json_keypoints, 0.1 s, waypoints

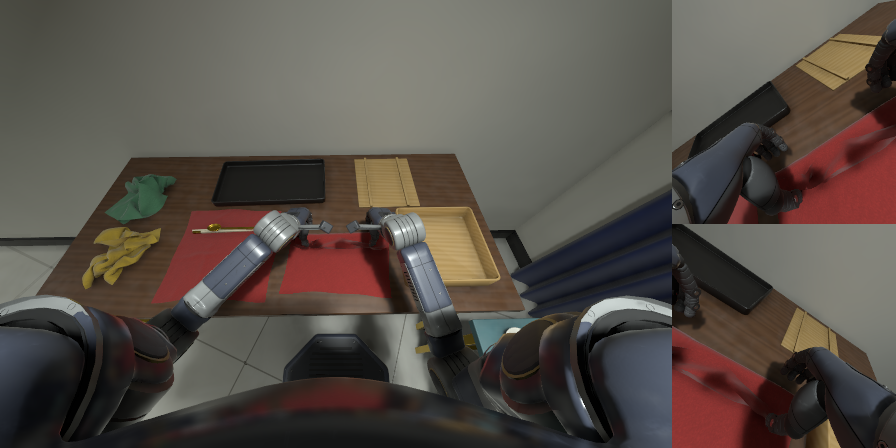R 460 -108 67, 1 10 -100, 100 0 1, 59, tips 15 10 124, 21 84 125, 4 84 126, -13 84 122, -27 86 110. L 460 90 67, 1 -10 -99, -100 0 -1, 59, tips 15 -10 124, 21 -84 126, 4 -84 125, -13 -84 122, -28 -86 110. Base. Head 0 57. Camera 103 0 675, 54 0 -84, 0 -100 0
{"right": {"points": [458.8, -119.3, 186.4, 420.8, -107.6, 66.5, 499.6, -107.9, 67.4], "thumb": [14.9, 10.1, 124.3], "index": [21.2, 84.1, 125.4], "middle": [3.9, 83.6, 125.6], "ring": [-12.6, 84.2, 121.9], "little": [-27.2, 85.8, 109.7]}, "left": {"points": [458.5, 102.9, 185.9, 420.2, 90.6, 66.2, 498.8, 90.3, 66.9], "thumb": [14.8, -10.1, 124.3], "index": [21.2, -83.8, 125.5], "middle": [3.7, -83.6, 125.3], "ring": [-12.8, -84.3, 121.6], "little": [-27.5, -85.6, 109.6]}, "base": [0.0, 0.0, 0.000], "head": [0.002, 0.999]}

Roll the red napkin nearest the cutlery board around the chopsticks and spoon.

{"right": {"points": [459.9, -118.9, 187.5, 419.4, -107.1, 67.9, 501.3, -107.3, 68.2], "thumb": [14.9, 8.1, 124.3], "index": [21.2, 85.6, 125.3], "middle": [4.0, 85.2, 125.6], "ring": [-12.5, 85.8, 121.8], "little": [-27.0, 87.0, 109.7]}, "left": {"points": [460.5, 103.3, 186.5, 419.7, 91.1, 67.1, 501.4, 90.8, 67.1], "thumb": [14.9, -8.0, 124.3], "index": [21.2, -85.2, 125.5], "middle": [3.8, -85.3, 125.3], "ring": [-12.8, -85.6, 121.6], "little": [-27.3, -87.4, 109.6]}, "base": [-0.2, -0.2, 0.000], "head": [0.013, 0.989]}
